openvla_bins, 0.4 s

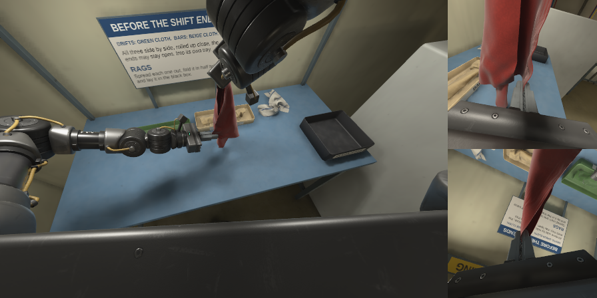R 1 -237 421, -18 -44 88, -72 67 18, 2. L -38 -55 612, 89 -12 44, 36 79 -50, 2. Base. Head -3 57. Camera 671, 0 -54 -84

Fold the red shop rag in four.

134 132 129 107 154 168 12 108 128 111 119 110 142 7 128 128 128 128 128
